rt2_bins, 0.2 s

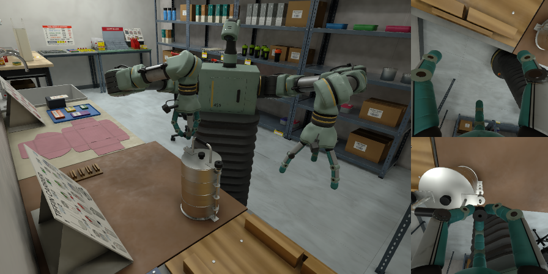R 427 -135 1129, 0 0 -100, -93 -36 0, 21, tips 0 -18 145, 16 9 146, -17 10 146. L 572 256 1110, 0 0 -100, 9 -100 0, 142, tips 0 81 147, 70 -40 146, -70 -41 146. Base. Camera 1208 -12 1499, -90 -7 -43, -9 100 4

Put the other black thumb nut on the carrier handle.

0 128 127 115 126 128 130 243 128 128 128 128 128 128 128 128 128 128 128 128 128 128 128 1 128 128 128 128 128 128 128 128 128 128 128 128
